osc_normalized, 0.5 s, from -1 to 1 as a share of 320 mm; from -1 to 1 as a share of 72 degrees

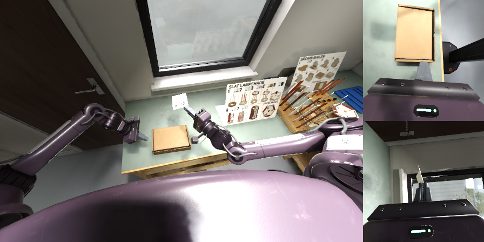R 468 -82 335, 85 53 0, 0 0 100, 0. L 422 153 160, -8 -50 -86, -100 4 7, 0. Base. Head -8 58. Camera 124 -7 787, 52 -7 -85, -14 -99 0

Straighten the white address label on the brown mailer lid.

[-0.131, 0.126, -0.256, 0.099, 0.001, 0.008, 0.99, 0.082, -0.059, 0.007, 0.003, -0.024, 0.014, 1.00, 0.000, -0.001, 0.000, 0.000, 0.000]
